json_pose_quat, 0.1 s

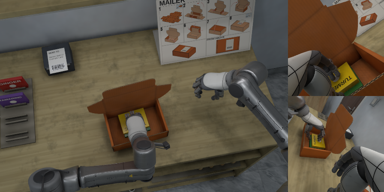R 607 -398 171, 0 0 -100, 52 86 0, 36, tips 14 25 134, 25 77 135, 6 77 135, -11 78 131. L 585 -124 48, 25 2 -97, -96 -7 -25, 37, tips 14 -23 134, 25 -77 136, 7 -76 135, -11 -77 131. Base. Camera 162 -68 1298, 40 -8 -91, -20 -98 0
{"right": {"position": [0.607, -0.398, 0.171], "rotation": [0.000, 0.268, 0.964, 0.002], "gripper": 0.036, "thumb": [0.014, 0.025, 0.134], "index": [0.025, 0.077, 0.135], "middle": [0.006, 0.077, 0.135], "ring": [-0.011, 0.078, 0.131]}, "left": {"position": [0.585, -0.124, 0.048], "rotation": [0.095, -0.727, 0.674, -0.085], "gripper": 0.037, "thumb": [0.014, -0.023, 0.134], "index": [0.025, -0.077, 0.136], "middle": [0.007, -0.076, 0.135], "ring": [-0.011, -0.077, 0.131]}, "base": [0.000, 0.000, 0.000]}

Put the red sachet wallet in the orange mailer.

{"right": {"index": [0.024, 0.077, 0.135], "ring": [-0.011, 0.077, 0.131]}, "left": {"position": [0.578, -0.124, 0.065], "rotation": [0.068, -0.730, 0.677, -0.059], "gripper": 0.036, "thumb": [0.014, -0.025, 0.134]}}
